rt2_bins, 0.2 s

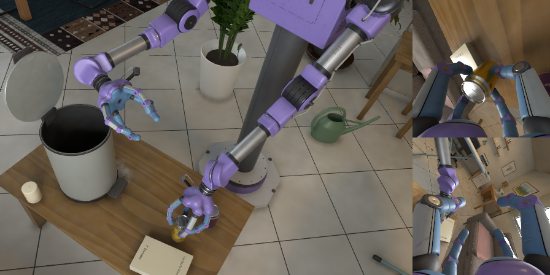R 723 -85 505, 0 99 -17, 97 4 25, 103, tips 0 -61 179, 61 0 179, 0 61 179, -61 0 179. L 726 143 116, 54 -3 -84, -70 -57 -42, 66, tips 0 43 179, 41 0 178, 0 -42 178, -42 0 179. Camera 1167 453 1279, -55 -35 -76, -67 73 14

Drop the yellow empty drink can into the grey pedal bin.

0 135 150 149 127 124 133 120 128 128 128 128 128 128 128 128 128 128 128 128 146 116 159 121 126 136 188 128 128 128 128 128 128 128 128 128 128 128 128
